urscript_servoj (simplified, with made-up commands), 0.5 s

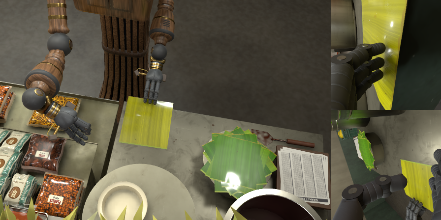R joints 45 -11 70 46 -92 118, 695 56 1198, 14 83 -54, -9 -53 -84, 39, tips 0 17 124, 23 74 147, 0 74 147, -23 74 147. L joints -45 -4 119 15 -6 -19, 377 221 954, 93 0 -37, -37 -1 -93, 91, tips 0 99 130, 23 -10 147, 0 -10 147, -23 -10 147. Torso joints 925. Camera 1224 320 2410, -49 -1 -87, -15 99 7
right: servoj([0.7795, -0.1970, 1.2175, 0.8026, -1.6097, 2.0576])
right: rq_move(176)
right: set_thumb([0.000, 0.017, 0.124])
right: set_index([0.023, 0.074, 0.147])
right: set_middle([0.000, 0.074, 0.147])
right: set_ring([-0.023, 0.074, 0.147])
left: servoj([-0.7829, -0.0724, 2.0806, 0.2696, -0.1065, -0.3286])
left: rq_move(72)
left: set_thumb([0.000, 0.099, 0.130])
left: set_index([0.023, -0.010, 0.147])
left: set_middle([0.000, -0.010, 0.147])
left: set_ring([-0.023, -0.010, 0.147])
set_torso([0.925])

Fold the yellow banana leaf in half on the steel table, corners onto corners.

right: rq_move(175)
right: set_thumb([0.000, 0.017, 0.123])
left: servoj([-0.7825, -0.0734, 2.0812, 0.2682, -0.1081, -0.3294])
left: rq_move(187)
left: set_thumb([0.000, 0.044, 0.152])
left: set_index([0.023, -0.011, 0.147])
left: set_middle([0.000, -0.005, 0.145])
left: set_ring([-0.023, -0.011, 0.147])
